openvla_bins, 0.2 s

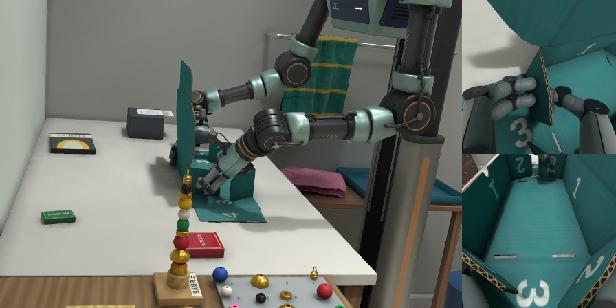R -75 20 1589, 14 71 -69, -97 -5 -25, 126, tips 0 -96 130, 12 89 137, -12 83 140. L -65 69 1362, -65 51 56, 29 -52 80, 2, tips 0 8 129, 12 -12 131, -12 -11 129. Base. Camera 1270, 11 -96 -27

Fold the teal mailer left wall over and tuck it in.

128 128 128 128 128 128 255 128 128 128 128 128 128 128 127 129 127 127 131 140 118 113 0 128 128 128 128 127 128 128 127 129 128 128 128
